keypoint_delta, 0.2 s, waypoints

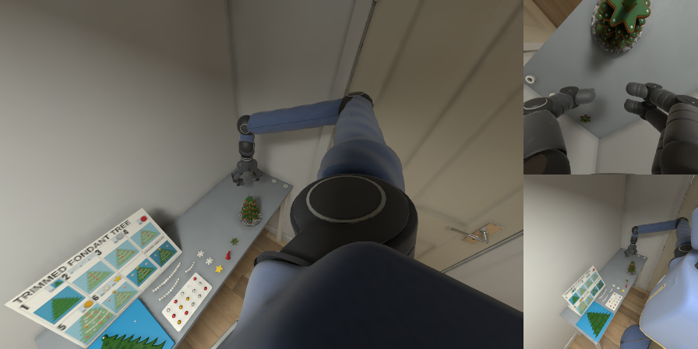R -83 722 712, -4 100 6, -96 -3 -27, 44, tips 0 -34 158, 15 32 160, -15 33 160. Base. Head -55 43. Camera 899, 0 68 73, 100 0 0

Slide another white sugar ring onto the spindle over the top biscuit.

R544518540511500498497500524t500500501i500499500m500500500 B500500500
